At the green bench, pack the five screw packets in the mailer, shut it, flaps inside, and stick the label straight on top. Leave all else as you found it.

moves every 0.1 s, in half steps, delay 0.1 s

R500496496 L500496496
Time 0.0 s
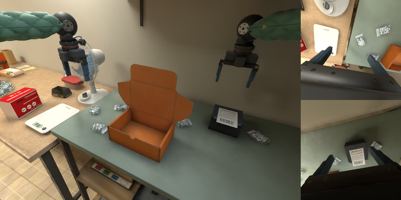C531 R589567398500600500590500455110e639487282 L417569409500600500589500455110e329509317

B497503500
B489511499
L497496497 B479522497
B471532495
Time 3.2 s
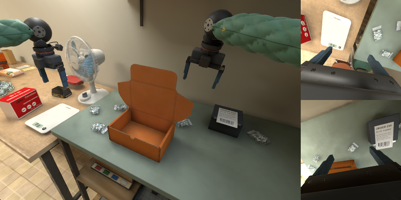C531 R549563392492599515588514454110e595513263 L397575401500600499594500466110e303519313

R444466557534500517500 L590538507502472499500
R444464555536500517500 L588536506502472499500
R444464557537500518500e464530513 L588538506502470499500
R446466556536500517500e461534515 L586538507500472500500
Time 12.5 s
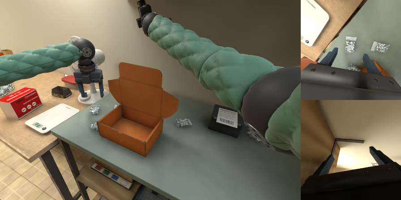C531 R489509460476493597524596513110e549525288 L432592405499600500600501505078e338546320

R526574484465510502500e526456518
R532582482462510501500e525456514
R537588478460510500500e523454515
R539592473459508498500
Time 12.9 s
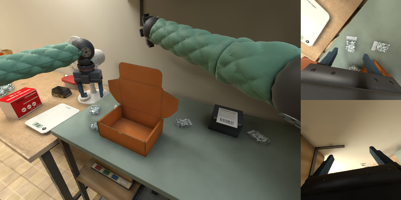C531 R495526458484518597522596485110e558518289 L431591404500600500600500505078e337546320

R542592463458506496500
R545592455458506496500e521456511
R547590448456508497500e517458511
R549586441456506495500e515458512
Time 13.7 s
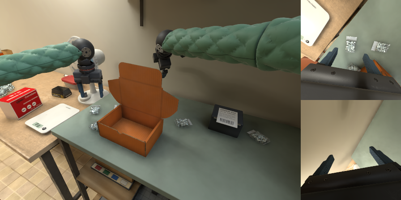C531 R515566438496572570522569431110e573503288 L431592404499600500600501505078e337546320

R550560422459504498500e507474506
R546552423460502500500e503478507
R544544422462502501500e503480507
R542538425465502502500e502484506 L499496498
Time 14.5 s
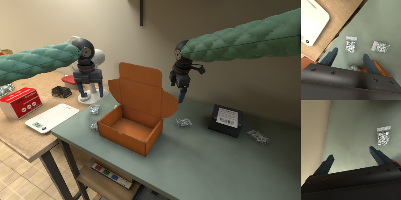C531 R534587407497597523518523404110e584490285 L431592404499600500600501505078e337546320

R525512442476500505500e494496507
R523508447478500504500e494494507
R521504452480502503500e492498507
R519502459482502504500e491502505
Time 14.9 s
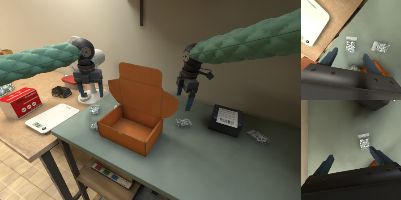C531 R540591395495600504517505402110e588486284 L431591404499600500600501505078e337546320

R517500464484500504500e489504506
R513498472489500504500e488506509
R511498477491502503500e486508509
R508498480e488508509
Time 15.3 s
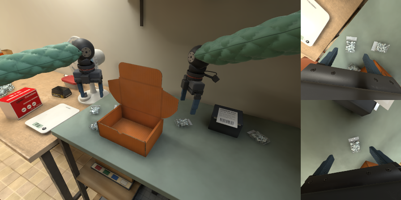C531 R543592388492599493516495401110e589484283 L431592404499600500600501505078e337546320

R503498486496500501500
hold
hold
hold
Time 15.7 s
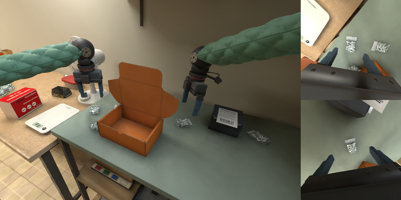C531 R544592385490599490515492402110e590483282 L431591404499600500600501505078e337546320

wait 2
R500494496
hold
R500494496
hold
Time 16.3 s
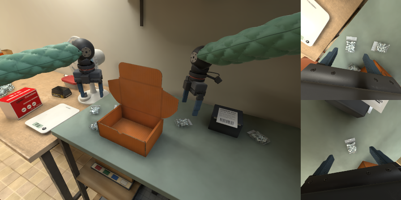C531 R544592385490599490515492402110e590483282 L431591405499600500600501505078e337546320

hold
L499530498499500498500
L499564498
L499576496
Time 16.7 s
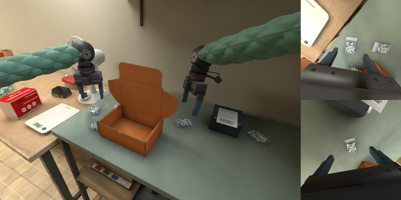C531 R544592385490599490515492402110e590483282 L431596405500600500600500505078e337546319

L499568496
L499556496
L499542498
L501522497
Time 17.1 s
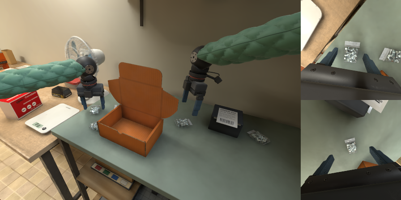C531 R544592385490599490515491402110e590483282 L431610405500600500600500505078e339550316

hold
hold
L499496498500500500460
L499496498500500500460
L499496498500500500460
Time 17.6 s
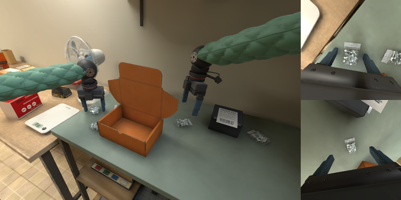C531 R544592385490599490515492402110e590483282 L431613404500600500600500505078e340551316

hold
L501496497500500500460
L501498497500500500490
L501496497500500500490
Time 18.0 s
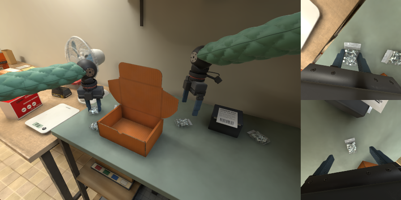C531 R544592385490599490515491402110e590483282 L431612405500600499600500505037e340551316

L501496497500500500491
L501496497500500500490
L500496496500500500491
L499496496500500500495
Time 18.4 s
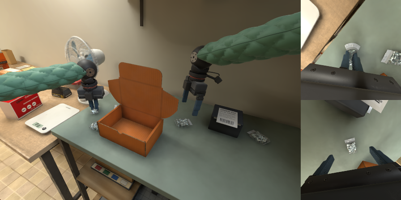C531 R544592385490599490515491402110e590483282 L431613405501600499600500505011e340551316

L499496498500498500491
L499496498502498499493
L501496497
L501498497501502502495
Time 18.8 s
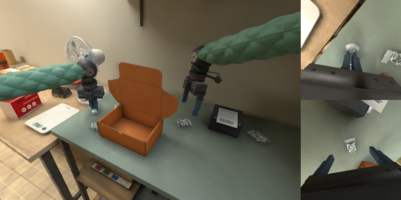C531 R544592385490599490515491402110e590483282 L431612405501600500600499506009e340551315

hold
L501496497500500500500
hold
hold
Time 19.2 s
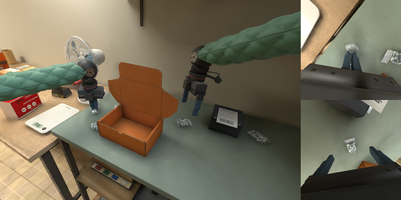C531 R544592385490599490515491402110e590483282 L431613405500600500600500505004e340551316

L499496498500500500490
hold
hold
hold
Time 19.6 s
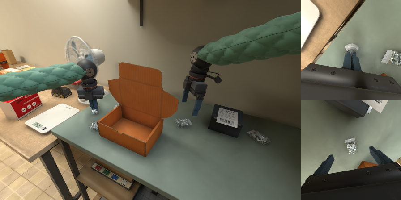C531 R544592385490599490515491402110e590483282 L431613405500600499600500505004e340551316

hold
hold
hold
hold
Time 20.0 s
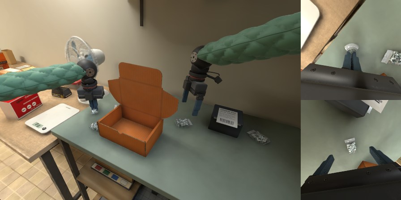C531 R544592385490599490515491402110e590483282 L431613405500600499600500505004e340551316

hold
R492530490506500493465 L501454497
R486562484512500487500 L501410497
R483576483514500486500e471536513 L499388498
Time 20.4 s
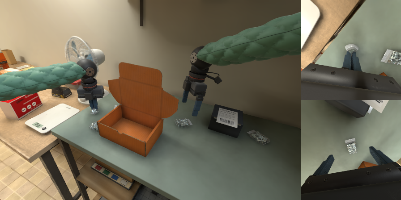C531 R544594385492599492515493401110e590484282 L431610405500600499600500505004e339551316

R487566488513500489500 L497394493
R490558491508500493500 L487414475502506499500
R498544494503500497460 L479444455504512500500
R500524496502500499460 L480468439508518499500
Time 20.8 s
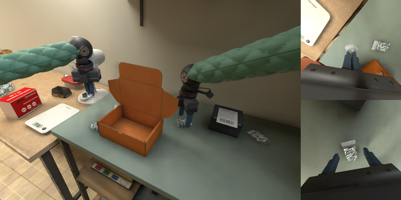C531 R540609383500600499515499401075e587489283 L430589403501600500600499504004e334545319

R501504497500500500460 L498486432509522497500
R501498497500500500490 L536496436509524497500
R501500497500500500492 L571496444510524498500
R503500497501500502490 L591496451512524498500
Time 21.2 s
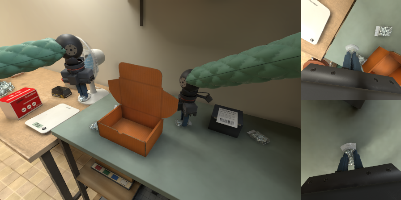C531 R540612382501600499515499401020e586492283 L430585390503600507599498488004e326543313

R501498497501500502490 L599496450512524498500
R501498497502500499491 L596496449512524498500e555524516
R499498496502500499491 L596496449511524496500
R499498496500500500491 L591496451509524497500
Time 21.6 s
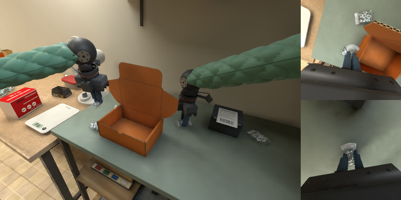C531 R541612382500600500515500401018e586492283 L450585380506599515596499471004e335548315

R499498498500500500495 L589502452509522497500
R499498498 L571524467507518497500
L549552482506512498500
L528576496504506499500
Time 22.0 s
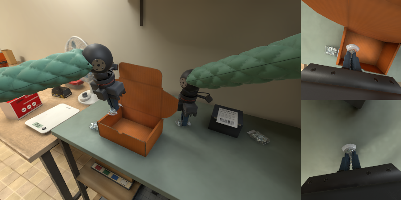C531 R540612382500600500515500401005e586492283 L468587371511597520590499456004e345553316

L513590506
L504582505
R500498496500500500490 L503562501
L502532499
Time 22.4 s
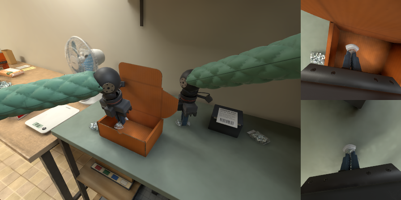C531 R540612383500600500515500401004e586492283 L472605372512597521589499454004e348558312

L499510498
hold
hold
hold
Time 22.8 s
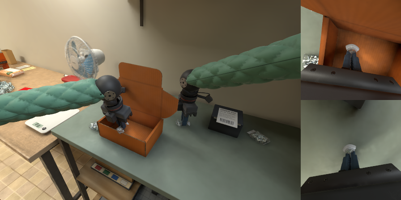C531 R540612382500600500515500401004e586492283 L472610372512597521589499454004e349559311

hold
hold
hold
hold
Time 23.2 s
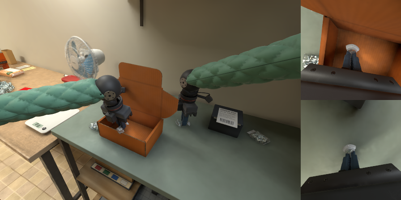C531 R540612382500600500515500401004e586492283 L472610372512597521589499454004e349559311

L501496497500500500526
hold
hold
hold
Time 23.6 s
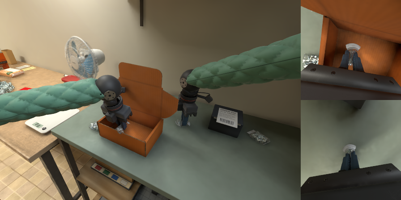C531 R541612382500600500515500401004e586492283 L472610372512597521589499454023e349559311

hold
hold
L499484498
L497448499
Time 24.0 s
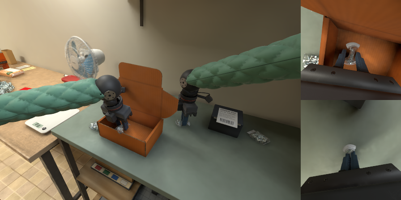C531 R540612382500600500515500401004e586492283 L472610372512597521589499454030e349559311

L494414500501500502512e500478530
L489404500e497474533
L479414508e491474529
L452446520e470472517
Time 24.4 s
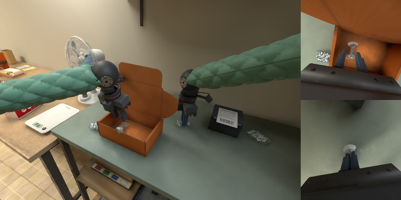C531 R540612382500600500515500401004e586492283 L471596372511597521589500454031e347555315

L436478530500498500500
L451510524
L479534512
L495548504
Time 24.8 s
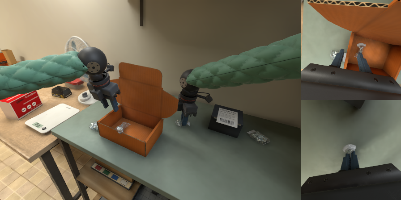C531 R540612382500600500515500401004e586492283 L460590378511597521589499454042e339550316

L503546501
L502526499
hold
hold
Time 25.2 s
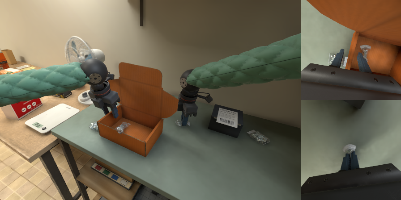C531 R540612382500600500515500401004e586492283 L460599379511597521589500454042e339552314

L500496496500500500460
L501496497500500500460
L501496497500500500460
L501496497500500500479
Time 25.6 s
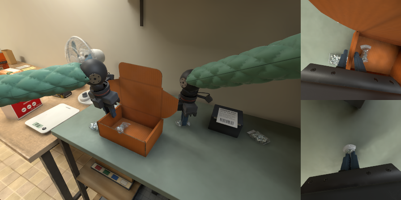C531 R540612382500600500515500401004e586492283 L460599379511597521589500454011e339552314

hold
hold
L505496496
L519496489
